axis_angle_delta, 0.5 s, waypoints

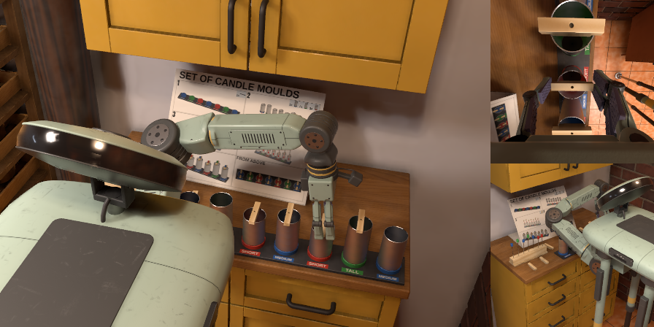R 530 -328 114, 0 -17 -98, -100 0 0, 71. Camera -478 -339 1017, 78 16 -60, 22 -97 3

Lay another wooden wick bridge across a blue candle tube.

position: 0.0 0.0 0.0; gripper: 8.6
